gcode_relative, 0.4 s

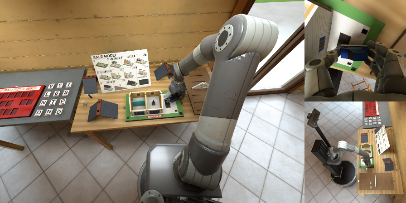R 545 5 59, 1 0 -100, 45 -89 0, 81, tips 0 -55 176, 30 42 178, 0 49 178, -30 42 178. Base. Head 1 57. Camera 11 158 811, 55 1 -83, 2 -100 0

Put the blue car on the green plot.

G91 G1 X-7.0 Y9.1 Z-2.8 A-0.6 B-0.6 C40.5 S65.5
M100 (thumb) 0.0 -1.8 0.0
